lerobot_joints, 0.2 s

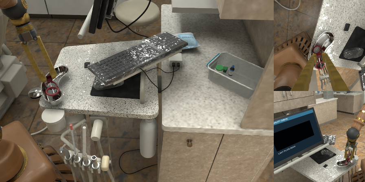R joints -36 0 143 -23 50 163, 370 136 88, 3 -34 -94, 93 -33 15, 23. Camera 73 -823 908, 46 53 -71, 75 -66 -1
{"j1.pos": -35.8, "j2.pos": 0.0, "j3.pos": 142.7, "j4.pos": -22.6, "j5.pos": 50.2, "j6.pos": 163.4, "grip.pos": 17}

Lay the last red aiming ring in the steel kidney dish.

{"j1.pos": -34.7, "j2.pos": 1.3, "j3.pos": 143.0, "j4.pos": -22.6, "j5.pos": 49.1, "j6.pos": 165.2, "grip.pos": 0}
